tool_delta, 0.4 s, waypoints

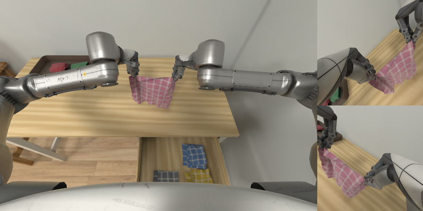R 78 445 460, -22 98 1, -17 -4 99, 0, tips 17 42 135, 26 52 135, 6 52 136, -11 51 131. L -110 423 460, 2 100 7, -27 8 -96, 0, tips 17 -42 135, 26 -56 136, 7 -55 137, -11 -51 131. Base. Head 0 56. Camera 1522, 0 83 56, 100 0 0

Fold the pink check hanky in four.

R498503485498485505501t502519494i497491497m500496498r500500500 L500497504498499487500t502482494i498509496m498508496r500500500 B500500500
